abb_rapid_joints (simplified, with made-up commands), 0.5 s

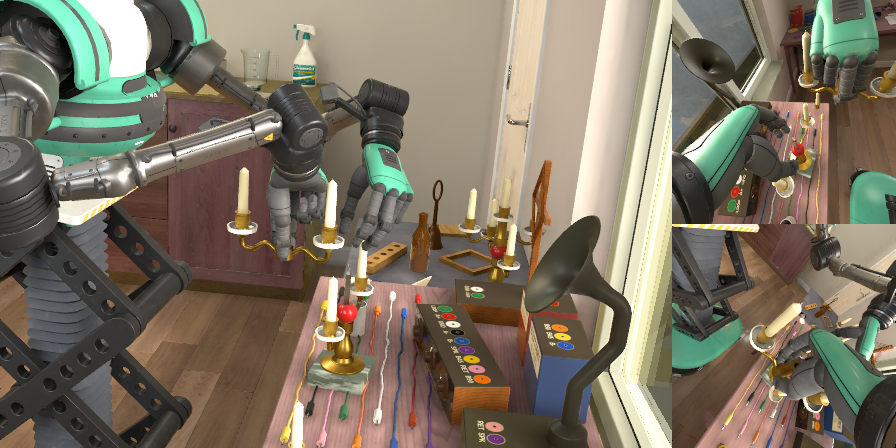R joints 50 63 -38 112 106 -88 -62, 402 -205 307, 1 -1 -100, -21 98 -2, 17, tips 14 30 124, 24 61 126, 6 63 126, -10 43 55, -22 42 51. L joints 58 17 -48 92 69 -76 8, 478 -79 293, -32 -22 -92, -60 80 2, 44, tips 15 -17 124, 24 -76 126, 6 -77 126, -10 -40 66, -21 -39 59. Torso joints 245. Base. Camera 657 -1238 703, -17 93 -32, 98 20 6
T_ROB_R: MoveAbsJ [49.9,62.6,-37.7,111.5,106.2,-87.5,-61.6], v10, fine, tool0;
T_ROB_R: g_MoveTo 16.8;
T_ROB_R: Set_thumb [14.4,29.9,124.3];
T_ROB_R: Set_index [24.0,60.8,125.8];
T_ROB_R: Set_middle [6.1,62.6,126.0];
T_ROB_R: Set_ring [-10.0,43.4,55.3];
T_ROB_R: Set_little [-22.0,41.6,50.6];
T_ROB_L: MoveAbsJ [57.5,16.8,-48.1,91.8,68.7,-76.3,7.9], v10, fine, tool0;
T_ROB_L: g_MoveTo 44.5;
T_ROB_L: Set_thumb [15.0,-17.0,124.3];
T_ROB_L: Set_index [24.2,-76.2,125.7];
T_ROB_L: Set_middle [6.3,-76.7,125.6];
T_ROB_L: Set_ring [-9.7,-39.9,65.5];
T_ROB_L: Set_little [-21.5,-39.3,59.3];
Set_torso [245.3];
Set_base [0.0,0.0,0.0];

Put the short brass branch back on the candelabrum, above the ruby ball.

T_ROB_R: MoveAbsJ [55.7,50.2,-42.7,103.9,99.2,-88.4,-58.7], v150, fine, tool0;
T_ROB_R: g_MoveTo 1.8;
T_ROB_R: Set_thumb [15.4,42.9,120.5];
T_ROB_R: Set_index [22.5,53.5,123.7];
T_ROB_R: Set_middle [6.1,55.8,123.1];
T_ROB_R: Set_ring [-10.1,43.6,55.2];
T_ROB_R: Set_little [-21.4,41.6,51.4];
T_ROB_L: MoveAbsJ [51.4,33.8,-42.9,111.2,61.2,-79.2,24.5], v300, fine, tool0;
T_ROB_L: g_MoveTo 45.1;
T_ROB_L: Set_thumb [15.3,-17.0,124.4];
T_ROB_L: Set_index [24.2,-76.0,125.7];
T_ROB_L: Set_middle [6.3,-76.8,125.5];
T_ROB_L: Set_ring [-9.8,-40.0,65.2];
T_ROB_L: Set_little [-21.1,-39.2,59.4];
